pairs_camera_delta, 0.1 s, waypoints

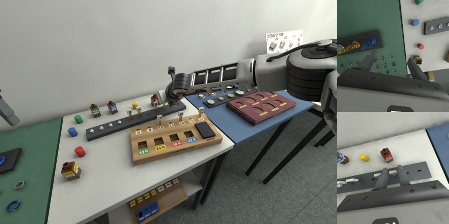R -21 -53 623, -32 15 93, 89 -30 36, 27. L -452 22 352, 0 78 63, 100 -2 3, 85. Base. Camera 1241, 0 -78 -63

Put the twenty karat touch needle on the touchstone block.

R: position x=+0 y=+5 z=+3 rotation rx=-0.2 ry=+0.1 rz=+0.2 | L: position x=+0 y=+0 z=+0 rotation rx=+0.1 ry=-0.2 rz=+0.1 | base forward=+1 left=+0 turn_left=+0.0
